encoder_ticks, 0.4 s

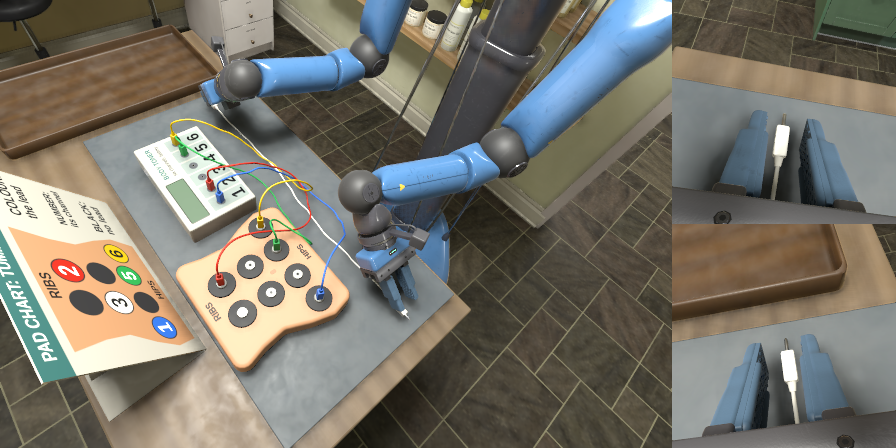R joints 19 2 99 -48 -91 -104, 398 -497 56, -13 -74 -66, -98 17 0, 28. L joints -27 15 82 -48 -107 -84, 511 178 56, 13 73 -67, 98 -17 0, 28. Torso joints 719. Base. Camera 834 178 686, -48 -26 -84, -64 76 12
2259,2066,3174,1502,1015,868,28,1746,2219,2984,1501,831,1092,28,719,0,0,2048

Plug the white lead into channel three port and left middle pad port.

2259,2064,3137,1502,1042,899,28,1749,2222,2941,1509,860,1121,28,719,0,0,2048
